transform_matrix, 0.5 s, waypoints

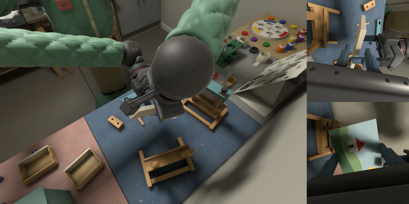R 807 163 283, 91 13 -40, 35 31 88, 99. L 833 146 346, -35 -7 -93, -93 9 34, 36. Camera 1037 70 691, -52 17 -83, 38 92 -4
right matrix: -0.237 0.351 0.906 0.807 0.941 0.313 0.126 0.163 -0.239 0.883 -0.405 0.283; gripper: 0.099
left matrix: -0.062 -0.935 -0.349 0.833 -0.993 0.093 -0.072 0.146 0.099 0.342 -0.934 0.346; gripper: 0.036

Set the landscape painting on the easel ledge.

right matrix: -0.236 0.365 0.900 0.807 0.943 0.310 0.122 0.163 -0.235 0.878 -0.418 0.283; gripper: 0.089
left matrix: -0.057 -0.933 -0.355 0.827 -0.993 0.089 -0.074 0.144 0.101 0.349 -0.932 0.329
